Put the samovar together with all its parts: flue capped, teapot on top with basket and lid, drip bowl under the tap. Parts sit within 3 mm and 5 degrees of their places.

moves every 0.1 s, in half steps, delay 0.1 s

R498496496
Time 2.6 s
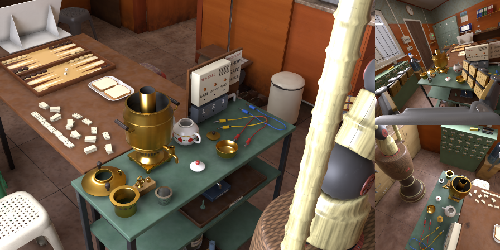C535 R621680532406507534535527590132e650582477

R495496498500498500500
R488492498499494498460
R468500503500486496460
R441512505501476491461
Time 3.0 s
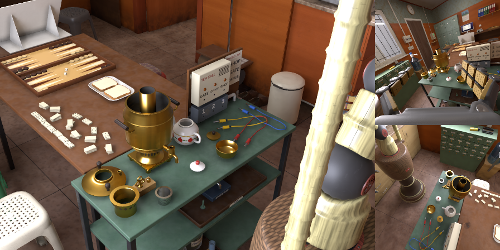C535 R619679532405508531532527591127e650581478

R414528508499470487500
R397534509500468485500
R389538504501468482500
R388538498503466481500
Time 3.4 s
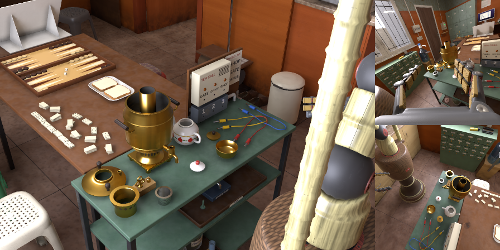C535 R602686535402516511515525596092e641582486

R388536493504468479500
R390536492504468479500
R389534489506470478500
R389534489508470479500
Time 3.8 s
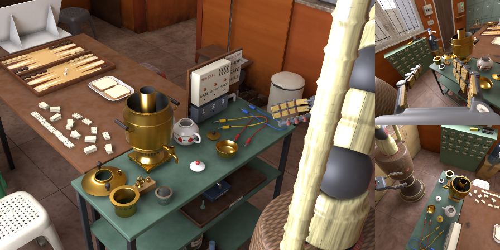C535 R580694534405530489496522597091e626581495

R388532487508470479500
R387532485510470478500
R389530484510470478500
R388530482513470479500
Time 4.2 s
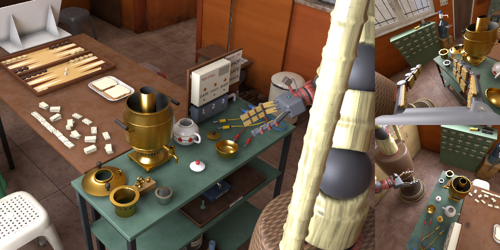C535 R554702532417546470475518595091e604580500

R388530482516470480500
R388530482516470480500
R390528482517470480500
R391528483517470480500
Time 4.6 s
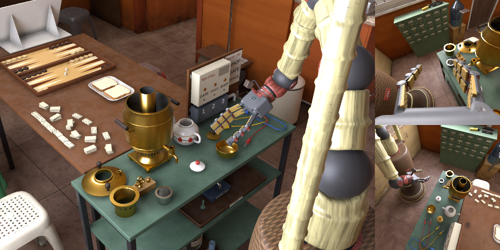C535 R532709529432560458457513589091e584579501

R391528483518470481500
R389530484520470481500
R390532486521470482500
R391532488522470484500
